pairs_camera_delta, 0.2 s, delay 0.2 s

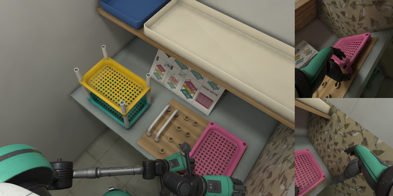R 243 283 727, 34 39 86, 94 -7 -34, 96, tips 15 -12 123, 21 106 124, 4 106 125, -13 107 122, -28 104 102. L 167 322 1017, 33 38 86, -89 43 15, 59, tips 15 -9 124, 24 -84 125, 6 -84 125, -10 -40 66, -22 -39 60. Camera 1094, 0 -50 -87

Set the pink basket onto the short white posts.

R: position x=+5 y=+1 z=+0 rotation rx=+0.0 ry=+0.1 rz=+0.1 thumb thumb_x=+0 thumb_y=+0 thumb_z=+0 index index_x=+0 index_y=+0 index_z=+0 middle middle_x=+0 middle_y=+0 middle_z=+0 ring ring_x=+0 ring_y=+0 ring_z=+0 | L: position x=+2 y=+8 z=+13 rotation rx=+0.0 ry=-0.1 rz=+0.1 grip=-13 thumb thumb_x=+0 thumb_y=-7 thumb_z=+0 index index_x=+0 index_y=+8 index_z=+0 middle middle_x=+0 middle_y=+8 middle_z=+0 ring ring_x=+0 ring_y=+0 ring_z=+0 little little_x=+0 little_y=+0 little_z=+0
